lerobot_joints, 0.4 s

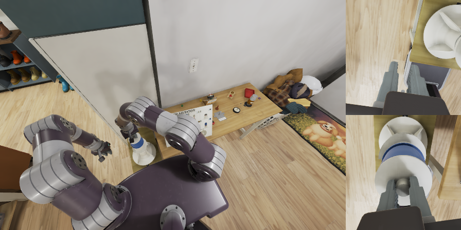R joints -39 46 30 68 0 34 24, 423 105 196, 1 1 -100, 25 -97 0, 21. L joints 18 38 45 84 1 13 -20, 401 302 139, 1 0 -100, 0 -100 0, 18. Torso joints 864. Base. Camera 8 -25 950, 53 -21 -82, -37 -93 0
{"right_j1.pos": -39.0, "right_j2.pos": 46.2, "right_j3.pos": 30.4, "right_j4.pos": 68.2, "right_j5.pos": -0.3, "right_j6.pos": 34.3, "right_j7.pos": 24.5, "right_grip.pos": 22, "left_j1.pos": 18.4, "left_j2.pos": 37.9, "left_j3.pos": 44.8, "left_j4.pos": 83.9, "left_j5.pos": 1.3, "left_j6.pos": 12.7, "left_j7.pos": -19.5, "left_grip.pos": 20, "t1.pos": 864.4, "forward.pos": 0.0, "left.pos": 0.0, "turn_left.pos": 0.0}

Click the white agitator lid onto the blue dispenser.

{"right_j1.pos": -39.0, "right_j2.pos": 45.8, "right_j3.pos": 30.7, "right_j4.pos": 68.7, "right_j5.pos": -0.3, "right_j6.pos": 33.8, "right_j7.pos": 24.6, "right_grip.pos": 40, "left_j1.pos": 18.4, "left_j2.pos": 37.6, "left_j3.pos": 44.9, "left_j4.pos": 84.2, "left_j5.pos": 1.3, "left_j6.pos": 12.6, "left_j7.pos": -19.5, "left_grip.pos": 20, "t1.pos": 864.0, "forward.pos": 0.0, "left.pos": -0.1, "turn_left.pos": 0.0}
